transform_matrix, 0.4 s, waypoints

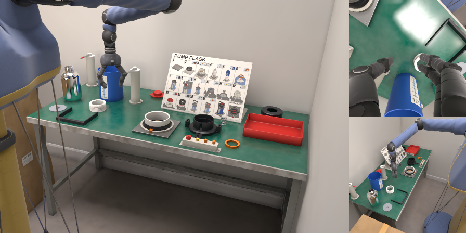R 747 -39 178, 0 0 -100, -54 84 0, 63, tips 0 -46 176, 15 39 178, -15 39 178. Base. Camera -838 -968 846, 85 30 -43, 34 -94 2
matrix: -0.844 -0.537 0.001 0.747 -0.537 0.844 0.002 -0.039 -0.002 0.001 -1.000 0.178; gripper: 0.063; thumb: 0.000 -0.046 0.176; index: 0.015 0.039 0.178; middle: -0.015 0.039 0.178
base: 0.000 0.000 0.000

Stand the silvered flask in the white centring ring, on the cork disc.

matrix: -0.836 -0.549 0.005 0.781 -0.549 0.836 0.005 0.100 -0.007 0.002 -1.000 0.208; gripper: 0.060; thumb: 0.000 -0.042 0.176; index: 0.015 0.041 0.178; middle: -0.015 0.041 0.178
